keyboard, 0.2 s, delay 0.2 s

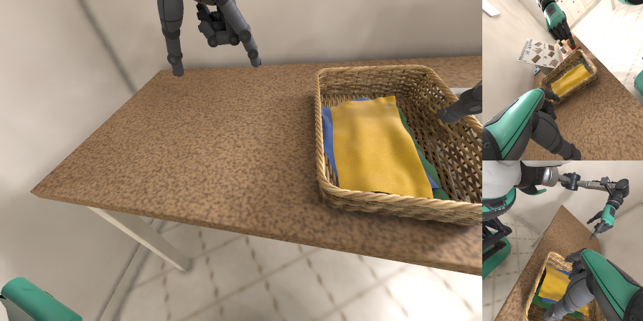R 216 114 118, 3 100 8, -94 0 35, 72, tips 15 -12 123, 15 106 124, 6 44 75, -10 40 66, -21 39 60. L -52 109 294, 1 99 10, -100 1 7, 71, tips 15 12 123, 15 -106 123, 6 -43 75, -10 -41 66, -21 -39 60. Base. Head 22 28. Camera 1096, -10 73 67, 99 14 0

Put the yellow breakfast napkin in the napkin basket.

R> r1 s1 L> a3 r1 s1
